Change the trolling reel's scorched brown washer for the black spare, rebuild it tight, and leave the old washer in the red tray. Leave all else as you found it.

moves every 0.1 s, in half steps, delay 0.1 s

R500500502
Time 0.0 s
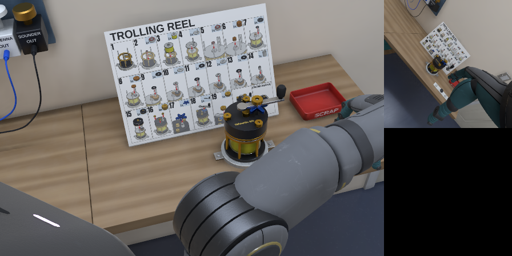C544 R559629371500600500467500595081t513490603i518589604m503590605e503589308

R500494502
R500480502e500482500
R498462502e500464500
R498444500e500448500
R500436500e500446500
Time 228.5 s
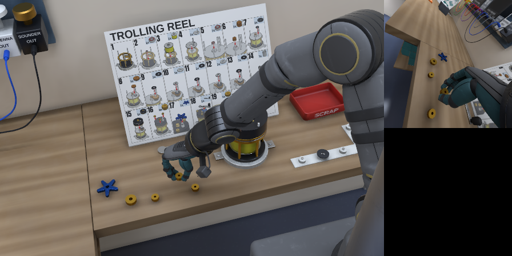C544 R481693408501600499411501545010t513527604i521549605m506551604e546585372

R485532492502520502500
R491546495
R495554497
R500548500
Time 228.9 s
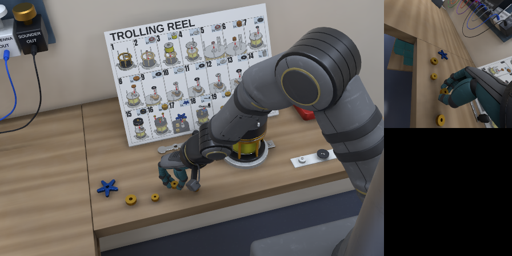C544 R479700407500600499415500553010t513527604i521549605m506551604e534588365

R502534502502500500500
R502516502
hold
hold
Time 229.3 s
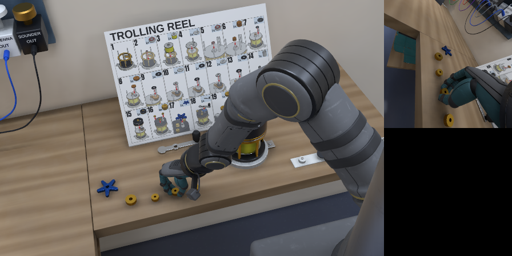C544 R479705407500600500415500553010t513527604i521549605m506551604e530591365

hold
Rt501508498i498495498m500497499
Rt500501500i500499500m500499500
Rt500499500i500501500m500501500
Rt500499500i500502500m500502500
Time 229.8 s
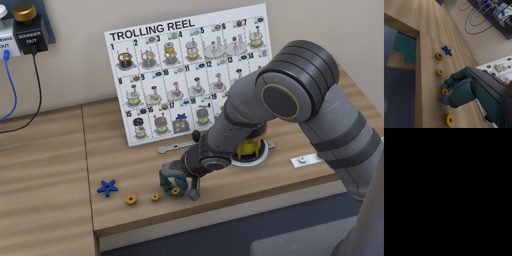C544 R479705407500600500415500553013t513526604i521550606m506552605e530591365

Rt500499500i500502500m500502500
Rt500498500i500503500m500503500
Rt500494500i500507500m500506500
Rt500495500
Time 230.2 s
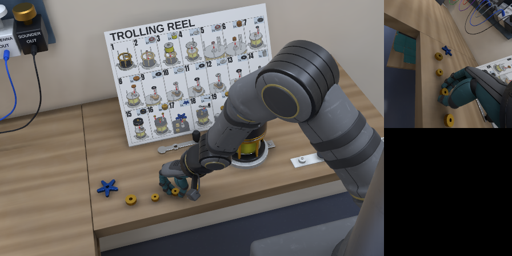C544 R479705407500600500415500553017t513524604i521553605m506554605e530591365

hold
hold
R502494502
R502478502
R509456507500504500500
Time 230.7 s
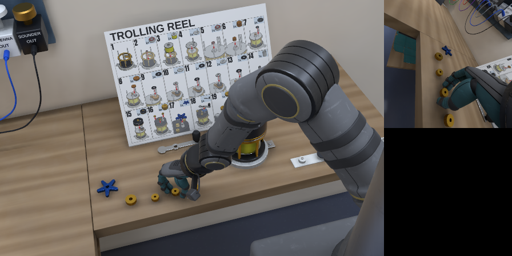C544 R479704407500600500415500553026t513520604i521559605m506559605e531591365

R522428515500514500500
R536408527500524500500
R550394537500532500500
R557390542500536500500
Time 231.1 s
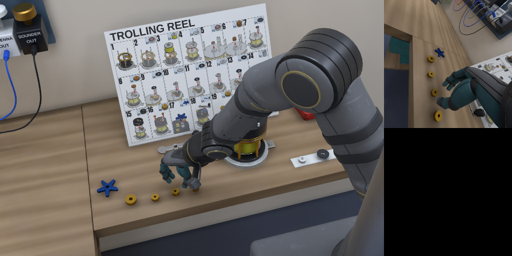C544 R482692410500600501420500560027t513520604i521559605m506559605e541582362

R559386544500538500500
R561386543500538500500
R563388545498540500500
R568398550498540498500
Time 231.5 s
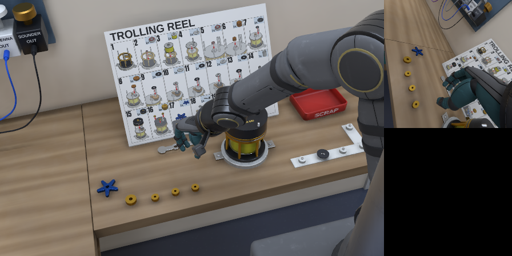C544 R491676416500600501433499574027t513520604i521559605m506559605e553577358

R580420559498540498500
R591446569500540498500
R602472576500540500500
R605492577500540500500
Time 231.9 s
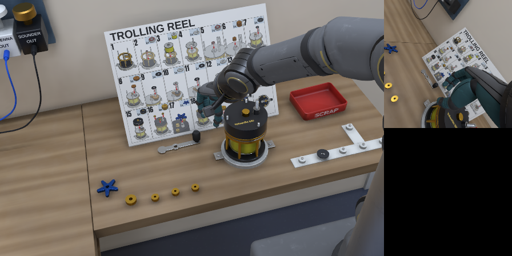C544 R506661427500600500455500589027t513520604i521559605m506559605e562574352

R596508573500538500500
R577526557500532500500
R548542535502522500500
R523554517
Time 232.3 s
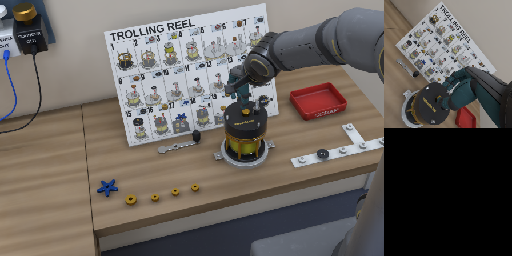C544 R520661437500600500473500596027t513520604i521559605m506559605e562574354

R507556505
R500546502
R500528500
hold
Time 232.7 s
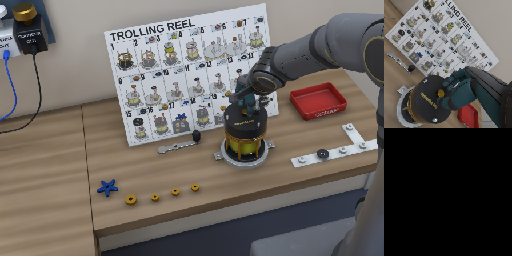C544 R522671439500600500478500597027t513520604i521559605m506559605e559576359

hold
hold
hold
R500504502
R502508502
